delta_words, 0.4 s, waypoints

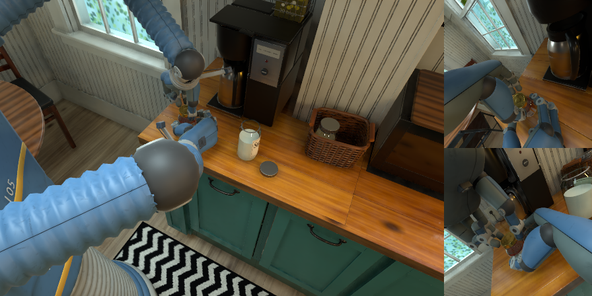R -103 801 820, -40 45 80, 89 0 45, 62, tips 26 29 198, 42 115 200, 11 117 199, -19 69 90. L -108 739 828, 1 100 0, 43 -1 -90, 62, tips 26 -31 198, 42 -118 199, 11 -119 199, -18 -64 106. Camera 1768, 2 76 65, 100 -3 0

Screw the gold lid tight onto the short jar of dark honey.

R right 0 tipaway 0 close 15t502531494i499485497m500485496r500500500 L left 1 near 3 ccw 40 tipleft 1 close 10t500495500i500504500m500505500r500500500
